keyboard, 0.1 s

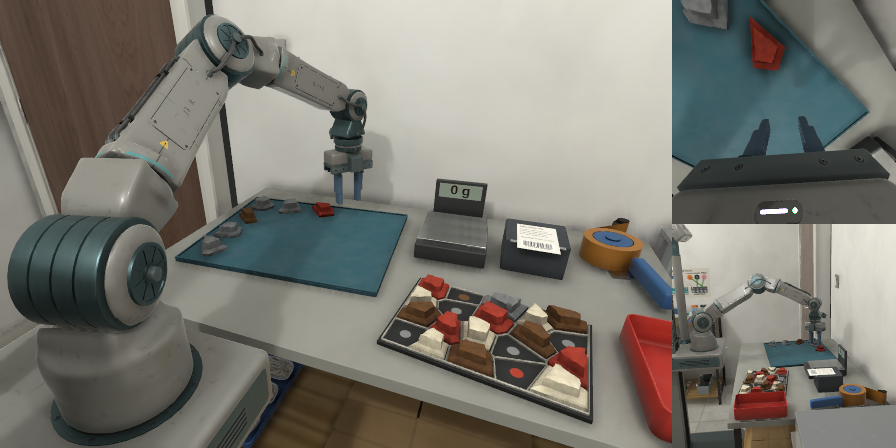R 27 367 929, 0 100 -1, 89 0 46, 40. Base. Camera 455, 0 43 90, 100 1 0

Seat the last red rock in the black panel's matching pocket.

> a16 f5 w21 e2
